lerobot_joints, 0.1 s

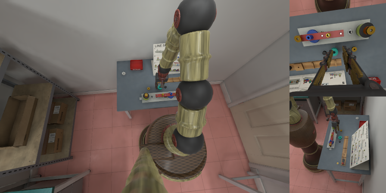R joints -5 40 3 127 1 9 6, 474 44 114, 1 0 -100, 3 100 0, 35. Torso joints 356. Camera 35 190 1021, 36 -2 -93, -4 -100 0
{"j1.pos": -5.4, "j2.pos": 40.1, "j3.pos": 2.8, "j4.pos": 127.2, "j5.pos": 1.0, "j6.pos": 9.2, "j7.pos": 5.9, "grip.pos": 26, "t1.pos": 355.9}

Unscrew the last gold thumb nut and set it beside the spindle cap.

{"j1.pos": -0.8, "j2.pos": 38.7, "j3.pos": 4.3, "j4.pos": 128.4, "j5.pos": -0.2, "j6.pos": 7.9, "j7.pos": 31.0, "grip.pos": 26, "t1.pos": 355.9}
